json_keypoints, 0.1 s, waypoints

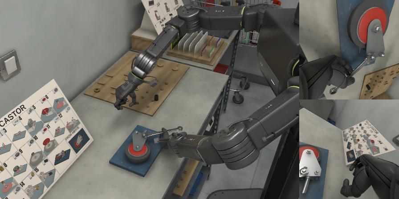R 625 -82 141, 0 0 -100, 90 43 0, 15, tips 14 20 91, 14 59 91, 5 36 62, -9 34 56, -18 33 50. L 480 -21 63, 19 -98 0, -1 0 100, 7, tips 12 -31 104, 20 -51 106, 6 -51 105, -9 -36 47, -18 -35 43. Base. Camera 580 904 938, -4 -79 -61, -100 5 0
{"right": {"points": [625.4, -81.9, 261.0, 609.7, -89.5, 141.0, 641.3, -74.4, 141.1], "thumb": [14.2, 19.9, 90.7], "index": [14.0, 58.7, 91.5], "middle": [5.1, 36.2, 62.0], "ring": [-8.8, 33.5, 55.5], "little": [-18.1, 32.6, 49.9]}, "left": {"points": [456.5, 97.1, 63.5, 479.6, -20.7, 76.9, 479.8, -20.6, 49.7], "thumb": [12.0, -31.2, 104.1], "index": [19.9, -50.9, 105.6], "middle": [5.8, -51.0, 105.2], "ring": [-8.7, -35.8, 47.1], "little": [-18.2, -34.6, 43.0]}, "base": [0.0, 0.0, 0.000]}

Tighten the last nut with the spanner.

{"right": {"points": [625.6, -82.7, 261.0, 609.1, -90.4, 141.0, 641.6, -75.1, 140.9], "thumb": [13.4, 20.1, 90.5], "index": [14.0, 58.9, 91.5], "middle": [5.2, 36.7, 61.2], "ring": [-8.8, 33.6, 55.5], "little": [-17.9, 32.6, 50.0]}, "left": {"points": [451.1, 84.9, 65.0, 483.2, -30.8, 77.7, 483.4, -30.7, 51.8], "thumb": [12.1, -31.2, 104.1], "index": [19.8, -50.3, 105.4], "middle": [5.8, -50.1, 104.8], "ring": [-8.8, -35.9, 46.8], "little": [-17.7, -34.2, 43.4]}, "base": [-0.1, -0.1, 0.000]}
